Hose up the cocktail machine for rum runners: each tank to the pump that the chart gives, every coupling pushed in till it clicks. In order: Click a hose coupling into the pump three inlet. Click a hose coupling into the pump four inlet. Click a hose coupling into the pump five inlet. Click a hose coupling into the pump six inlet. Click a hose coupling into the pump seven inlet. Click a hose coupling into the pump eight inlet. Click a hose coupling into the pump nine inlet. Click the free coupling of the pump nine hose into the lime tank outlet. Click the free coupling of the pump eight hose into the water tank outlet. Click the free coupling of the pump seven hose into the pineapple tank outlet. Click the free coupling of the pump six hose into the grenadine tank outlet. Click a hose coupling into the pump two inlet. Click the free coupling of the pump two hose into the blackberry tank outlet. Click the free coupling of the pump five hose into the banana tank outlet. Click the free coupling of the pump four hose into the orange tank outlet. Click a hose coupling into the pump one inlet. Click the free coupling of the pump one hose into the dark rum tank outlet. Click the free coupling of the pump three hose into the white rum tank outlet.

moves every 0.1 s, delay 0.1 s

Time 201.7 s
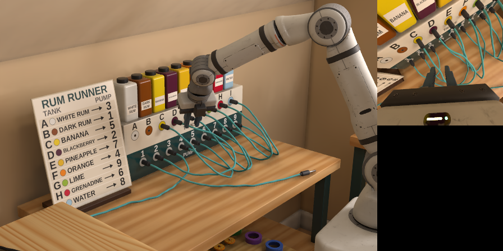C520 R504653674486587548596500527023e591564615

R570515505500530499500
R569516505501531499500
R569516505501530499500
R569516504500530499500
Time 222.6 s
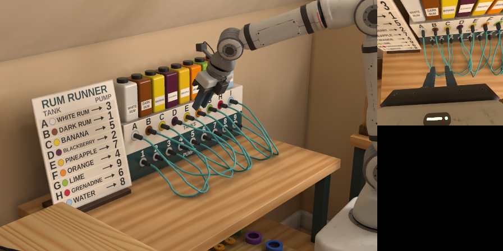C520 R508630651462586533567500575023e614556605

R505498499
hold
hold
hold
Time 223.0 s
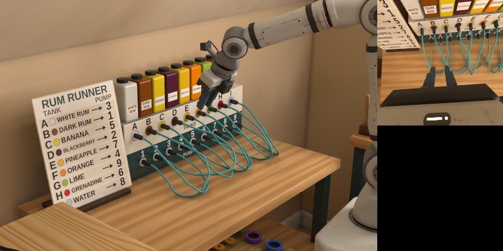C520 R510629650463587533567500574023e617556604

hold
hold
hold
hold
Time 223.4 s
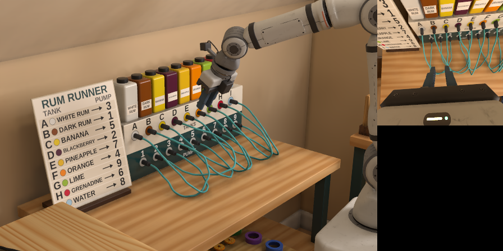C520 R510629650463587533567500574023e617556604

hold
hold
hold
hold
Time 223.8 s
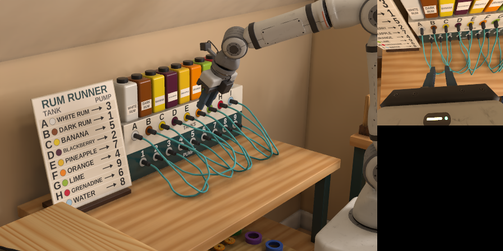C520 R510629650463587533567500574023e617556604

done
